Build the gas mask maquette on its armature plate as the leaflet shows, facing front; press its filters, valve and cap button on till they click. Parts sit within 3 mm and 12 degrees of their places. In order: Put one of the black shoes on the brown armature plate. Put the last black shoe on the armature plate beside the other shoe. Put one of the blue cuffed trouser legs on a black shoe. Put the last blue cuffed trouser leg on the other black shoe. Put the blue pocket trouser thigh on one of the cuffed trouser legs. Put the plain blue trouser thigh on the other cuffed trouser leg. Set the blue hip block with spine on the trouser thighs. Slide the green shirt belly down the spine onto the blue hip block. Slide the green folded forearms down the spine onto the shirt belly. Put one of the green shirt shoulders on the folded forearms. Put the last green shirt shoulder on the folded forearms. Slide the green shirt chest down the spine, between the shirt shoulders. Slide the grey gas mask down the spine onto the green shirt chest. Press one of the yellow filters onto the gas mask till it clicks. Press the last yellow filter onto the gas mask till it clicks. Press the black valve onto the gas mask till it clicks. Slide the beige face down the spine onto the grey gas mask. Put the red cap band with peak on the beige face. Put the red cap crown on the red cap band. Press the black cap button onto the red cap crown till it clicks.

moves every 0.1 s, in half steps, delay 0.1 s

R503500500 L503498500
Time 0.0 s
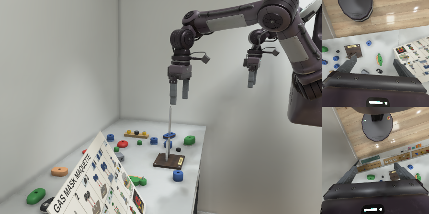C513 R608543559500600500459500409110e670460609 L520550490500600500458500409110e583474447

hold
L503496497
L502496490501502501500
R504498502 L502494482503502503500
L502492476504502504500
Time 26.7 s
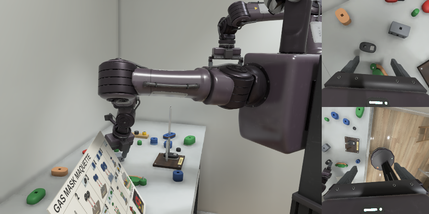C513 R570534537501600498600499496110e647462529 L454615502473591530574499567094e477523413

R500492511500566500500e489500500 L455522498503510503500e498512507
R500494511500566500500e490500498 L476526498e498518510
R501494513501566499500e489496494 L496526498
R501492513501566499500e489498497 L503514500
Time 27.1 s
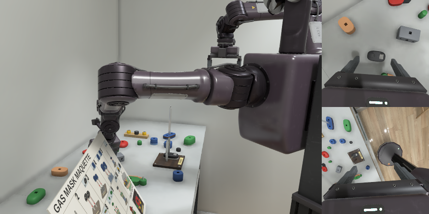C513 R569533540501600498585498448110e646462528 L443621502474591533579500562094e477525413

R502492511501566499500e489496494
R501494513501566499500e489498497
R500494511503566500500e490498495
R500494511501566501500e490498495
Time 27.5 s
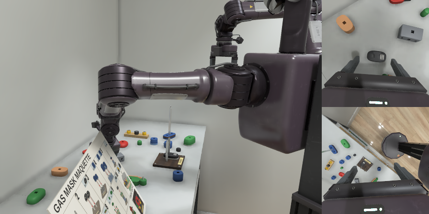C513 R569531543501600499549498413110e644461527 L443623502474591533579500562094e477525413

R501492513500566500500e489500500
R501494513500566500500e487498495
R502494511501566499500e487500498
R501492510501566499500e489500497
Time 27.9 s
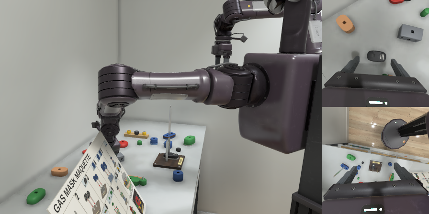C513 R568530546501600499501499400110e643460526 L443623502474591533579500562094e477526413

R501494510501564501500e489498497
R501494513501562501500e490500498
R502492511500560500500e489498494
R503494509500554500500e487498495 L503498500
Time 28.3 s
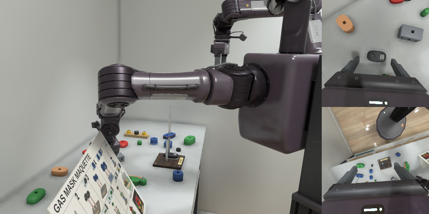C513 R567529548500600500453500412110e642460525 L443623502474591533579500562094e477526413

R503496509501546501500
R501496507501538501500
R503496506500532500500
R504498504500526500500
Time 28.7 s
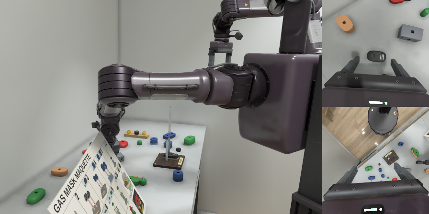C513 R567528551500600500425500434110e641460526 L443623502474591533579500562094e477526413

R503498503500520500500
hold
R503498497500502500500
hold
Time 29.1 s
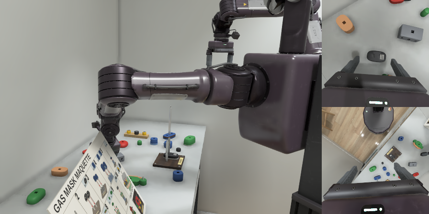C513 R567527551500600500416500446110e640461527 L443623502474591533579500562094e477526413

hold
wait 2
R506500500
R507498499 L504496502
hold
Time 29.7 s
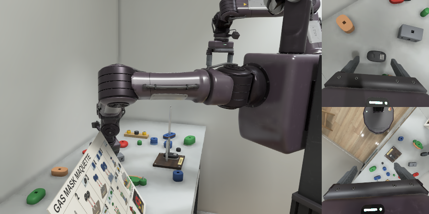C513 R567527551500600500416500446110e640461527 L443623502474591533579500562094e477526413

hold
hold
L503514503499504501500
L501530507499508501500
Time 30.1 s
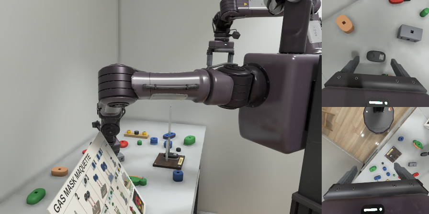C513 R567527551500600500416500446110e641461527 L443623503474591534579500562094e477526413

L498536510500506500500
L497530511
L497524508
L497518506500500500460
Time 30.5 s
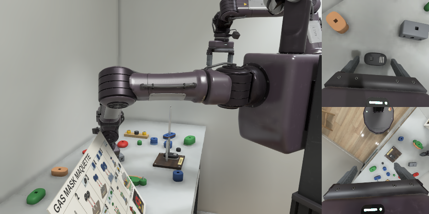C513 R567527551500600500416500446110e641461527 L443631505475591534581500559094e476527418

L498510504500500500460
L501504501500500500460
hold
hold
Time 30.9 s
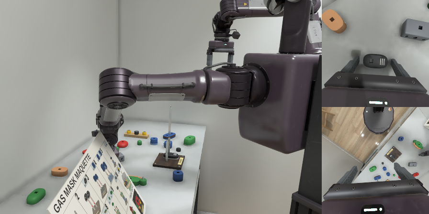C513 R567527551500600500416500446110e641461527 L442633506475591534581500559093e476528421

L501496499501500501460
L501496499501500501460
L503498500500500500490
L503498500500500500490
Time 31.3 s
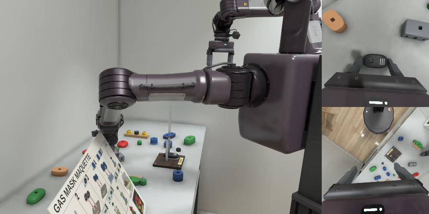C513 R567527551500600500416500446110e641461527 L442633506475591534581500559071e476528421

L503496500500500500490
hold
hold
L501498499
R504500499
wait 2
L508474500499502501500
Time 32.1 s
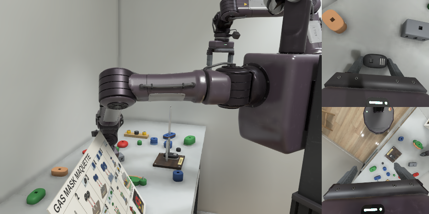C513 R567527551500600500416500446110e641461527 L442633506475591534581500559071e476528421

L518452505499506501500
L546444514497514500500
L574446521496524498500
L594450530496532498500
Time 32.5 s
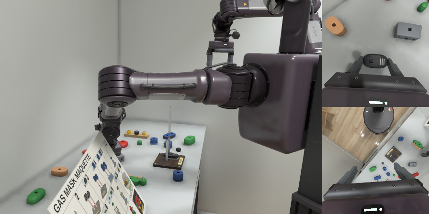C513 R567527551500600500416500446110e641461527 L447625507477591535584501554071e476526418

L606454535497536497500
L612454535499536499500e498482521
L613454534499536499500e498476527
L613456534499538499500
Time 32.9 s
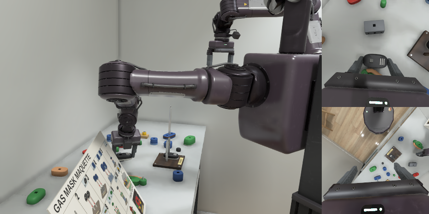C513 R567527551500600500416500446110e641461527 L468615515487592537595501531071e476523419

L611456534501538499500
L604458532501534499500
L598462529501532499500
L588466527503530500500
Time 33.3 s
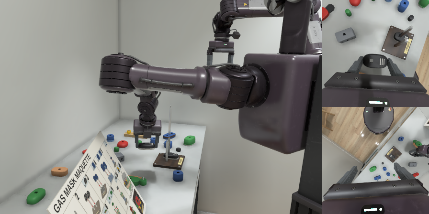C513 R567527551500600500416500446110e641461526 L492606522498592540600500504071e476519426

L578468526503526500500
L566476521503520500500e503484538
L553484522503516500500e503486535
L536498521501510499500e503492533
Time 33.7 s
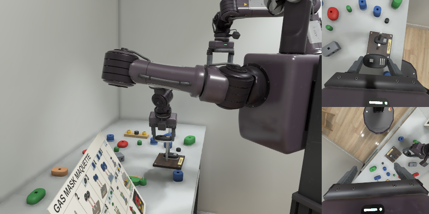C513 R567527551500600500416500446110e641461527 L509599528506591541599500484071e476516434

L518510519501504499500e504500531
L508508512500502500500e501506518
Le500506508
L501498499
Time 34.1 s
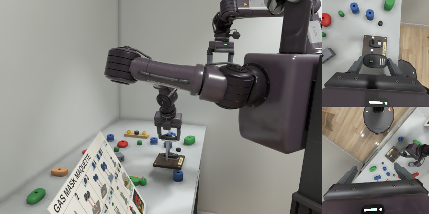C513 R567527551500600500416500446110e641461527 L514600532509591541598500479071e476516439

hold
hold
hold
L505502520
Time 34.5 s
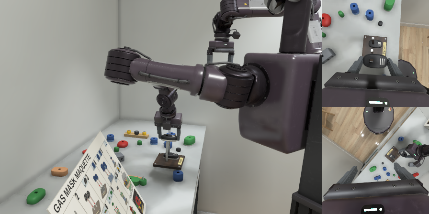C513 R567527551500600500416500446110e641461527 L514600532509591541598500479071e476516439

L508508539
L510516540
L509520530503498500500
L505522514
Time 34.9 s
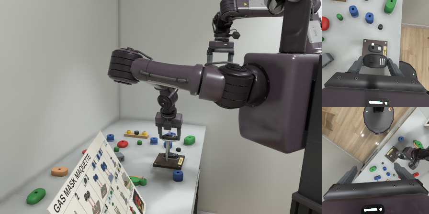C513 R567527552500600500416500446110e641461527 L515603539509591541598500479071e477516446

L503518503
L503510497500500500500
hold
hold
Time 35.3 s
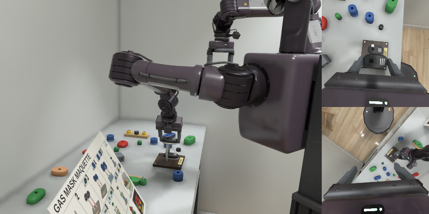C513 R567527551500600500416500446110e641461527 L515607540508591542598500480071e478518448

hold
L501524499
L501552499
L501568499e504524519
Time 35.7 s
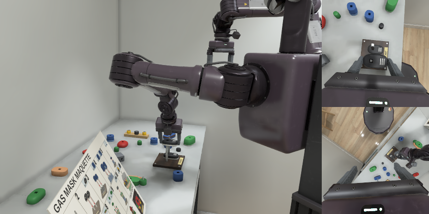C513 R568527551500600500416500446110e641461527 L515611540509591541598500480071e478519449

L501568499
L503560500
L501550499
L501536499
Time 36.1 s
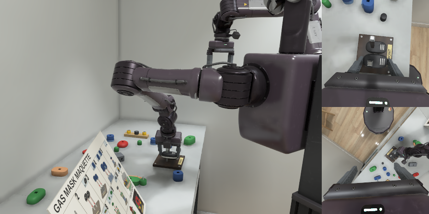C513 R567527551500600500416500446110e641461526 L515625540509591541598500480071e478525453

L503526497
L501512499
hold
hold
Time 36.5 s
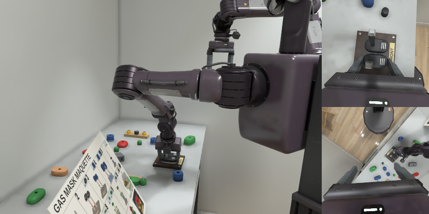C513 R568527551500600500416500446110e641461526 L515630540509591541598500480071e479529454

L501498499500500500510
hold
hold
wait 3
L500474489
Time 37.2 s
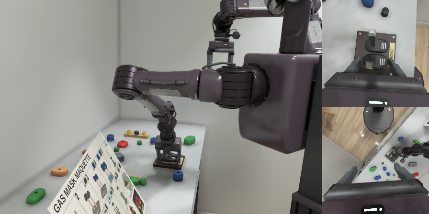C513 R568527551500600500416500446110e641461526 L515630540509591541598500480081e479529454

L496444481
L488416490500496500500
L480400502500492500500
L468396516499488501500e500454489
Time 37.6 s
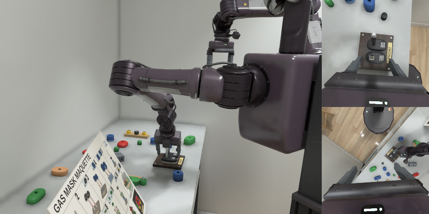C513 R567527551500600500416500446110e641461527 L513619538508591542598500481081e477524449

L456404529499482501500e506454503
L443440542500478500500
L435482547500474500500
L439508543500476500500
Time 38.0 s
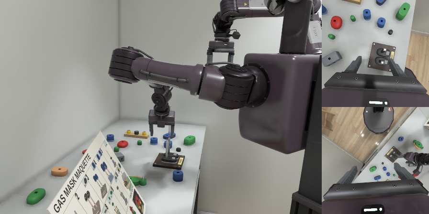C513 R568527551500600500416500446110e641461526 L504601544503591542600500494081e478516447

L451514535500480500500
L462514527501484501500
L474508519501488501500
L487504509
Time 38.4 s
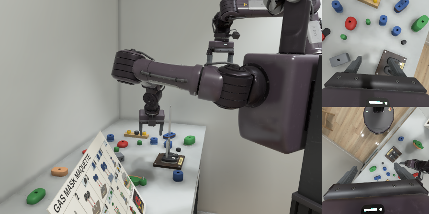C513 R567527551500600500416500446110e641461526 L492603552496591542600500510081e479517453

L497500503501498501500
L501498499
hold
hold
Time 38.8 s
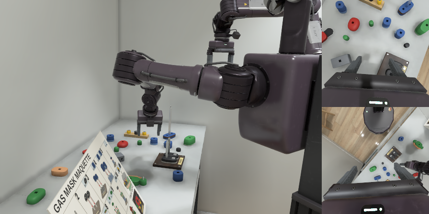C513 R568527551500600500416500446110e641461526 L490604554495590542599500512081e479518454

hold
B502499498
B510495490
B520489480
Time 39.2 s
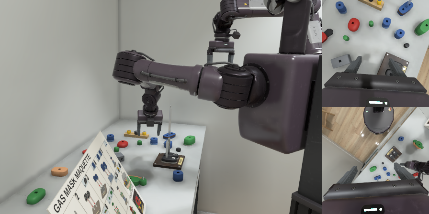C513 R568527552500600500415500447110e641461527 L490604554495590543599500512081e479518455

B529483470
B536479463
B540477458
B541477457
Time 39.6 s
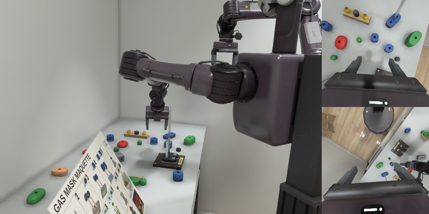C513 R578528572500600499411500455110e647461537 L501604582499590543600500502081e481518480

B538478459
B534480464
B527484471
B519489481
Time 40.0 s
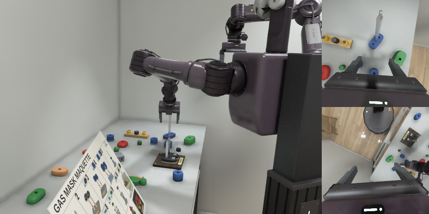C513 R593527593500600499406500466110e658461551 L518604612504590542600500490081e485518514

B509495491
hold
hold
hold
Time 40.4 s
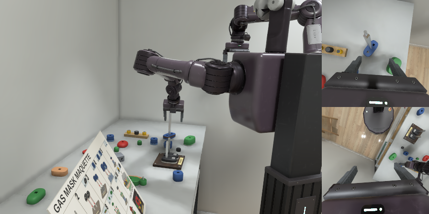C513 R597527597500600500405500469110e662461555 L522604618505590542599500488081e487518524

hold
hold
hold
hold
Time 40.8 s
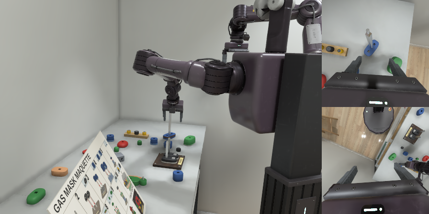C513 R596527597500600499405500469110e661461555 L522604618505590542599500488081e487518524

hold
hold
L476502495500496500483
L447506492500492500500
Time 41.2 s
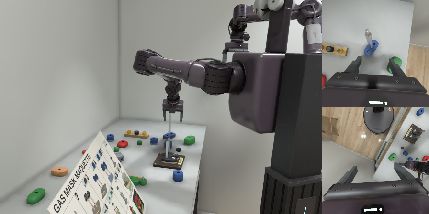C513 R596527596500600500405500469110e661461555 L521604618505590543599500488081e487518524

L421510489500488500500
L404510485501486501500
L389512483501484501500
L382512481503482500500
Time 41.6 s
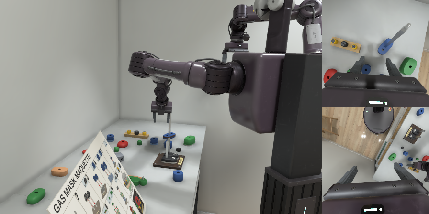C513 R596527597500600500405500469110e661461555 L502607615500590543600501498064e484520518

L379514481503480500500e488508475
L379514484501482501500
L380510486501482501500
L380512483503482500500
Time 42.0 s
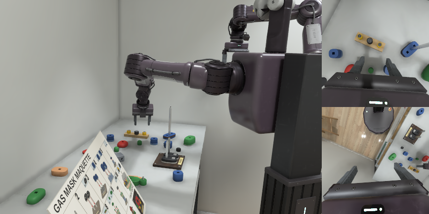C513 R596527597500600500405500469110e661461555 L475610612494590544599501512064e480522511

L386510483503482500500
L392510483503482500500
L406510487504486502500
L418512486503488503500
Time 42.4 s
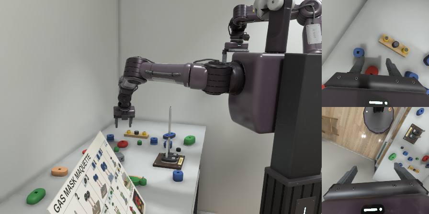C513 R596527597500600500405500469110e661461555 L449613608489589544597500525064e480525510

L435516489501490501500
L452520493501492501500
L475526496501494501500
L493526498
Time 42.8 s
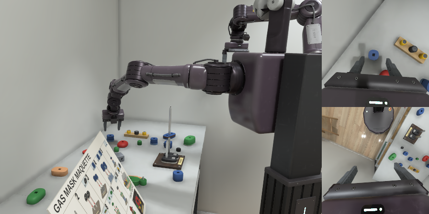C513 R596527597500600500405500469110e662461555 L436618607485588545595500531064e481529513

L501514499
hold
hold
hold
